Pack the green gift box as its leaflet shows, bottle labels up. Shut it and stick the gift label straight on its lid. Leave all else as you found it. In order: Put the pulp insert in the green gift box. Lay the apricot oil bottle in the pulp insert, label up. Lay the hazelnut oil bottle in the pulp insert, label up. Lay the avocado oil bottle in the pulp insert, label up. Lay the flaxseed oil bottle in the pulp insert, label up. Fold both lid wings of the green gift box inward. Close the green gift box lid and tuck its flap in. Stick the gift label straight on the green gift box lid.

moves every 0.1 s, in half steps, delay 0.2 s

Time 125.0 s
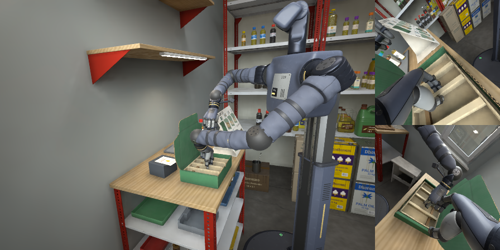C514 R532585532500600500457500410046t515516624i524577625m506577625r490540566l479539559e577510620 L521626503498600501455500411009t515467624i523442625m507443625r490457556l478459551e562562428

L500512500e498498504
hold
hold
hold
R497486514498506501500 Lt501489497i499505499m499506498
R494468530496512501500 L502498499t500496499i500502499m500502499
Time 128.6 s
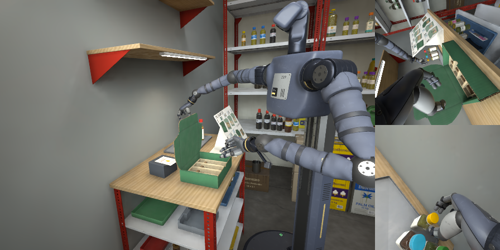C514 R487590646500600500400500509038t515520624i524573625m506572625r490540566l479539559e580512621 L536596474412542520477500403036t515479624i523428625m506428625r490459566l479461560e624575381

Rt499504500i500496500m500495500 L498492504
Rt499504500i500496500m500495500
Rt500504500i500496500m500495500
Rt500499500i500496500m501500500
Ri500496500
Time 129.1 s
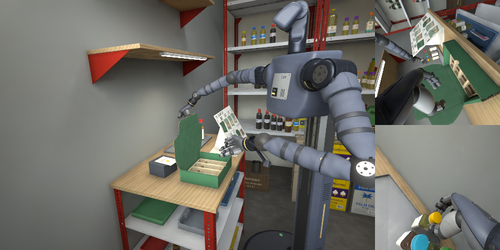C514 R486593646500600500400500509026t515525624i524567625m506566626r490540566l479539559e579513621 L536595474412542520477500403036t515479624i523428625m506428625r490459566l479461560e623575382

Rt500502500i499500500m500498499
Rt501511498i499498499m500494498r500500499l500500499
Rt502518496i499495498m499491497r500500497l500500497
R500498500t501516496
R500480500i499494498r500500497
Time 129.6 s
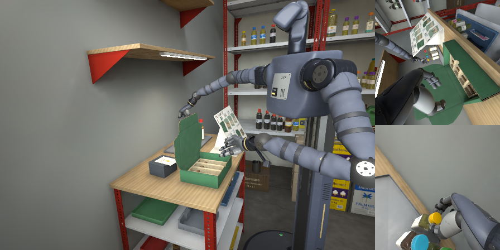C514 R486593646500600500400500509025t515525625i523565625m506565625r490540566l479539559e579513621 L536595474412542520477500403036t515479624i523428625m506428625r490459566l479461560e623575382

R500460493501498502500i499493498r500500497l501501498
R500448467505486508500t501517495m500491496l501501498
R502446437508472512500t501518495i499492498m500490496r500500497l501501498
R512452411507458515500t501520494i499491498m500489496r500500497l500500498
R526462393506446513500l500500498
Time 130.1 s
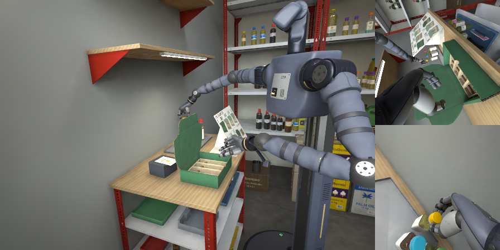C514 R486586643498600502400498505022t515527624i523565625m506564625r490540561l479540555e583512622 L535595474412542520477500403036t515479624i523428625m506428625r490459566l479461560e623575382

R543470386503436508500r500501497l500500498
R558476384499432503500l500501498
R569484386496428498500
R573488388493426497500e526510500
R573492393492424498500r499501499l500501499
